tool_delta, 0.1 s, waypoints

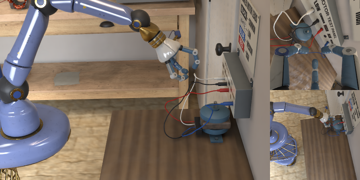R 155 628 1221, 66 73 -15, 26 -41 -87, 37, tips 0 -26 133, 23 13 133, -23 13 133. Base. Camera 885, -3 49 87, 100 6 0

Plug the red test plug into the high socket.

R481494463500500500501t500500500i500501500m500500500 B501500500
